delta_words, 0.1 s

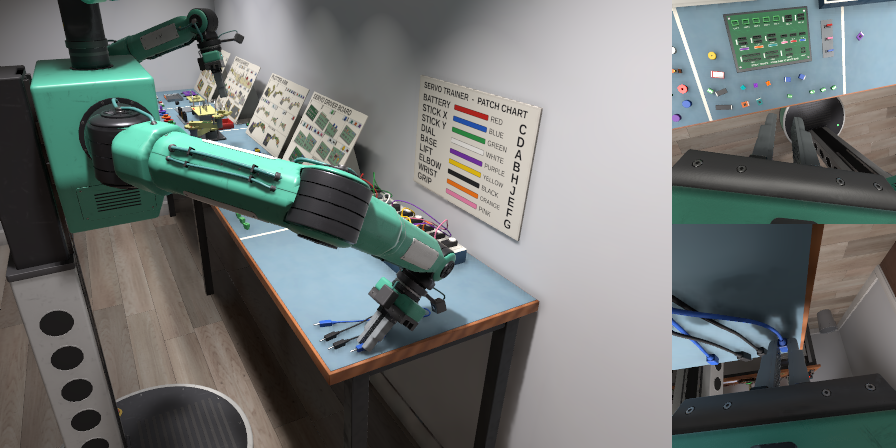R 58 649 790, -61 71 -34, 48 -1 -88, 10. L -344 325 1556, 21 97 -13, 12 -15 -98, 19. Base. Camera 669, 0 44 90, 100 0 0

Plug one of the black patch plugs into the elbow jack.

R down 1 away 1 open 14 L right 0 tipaway 0 B500500500
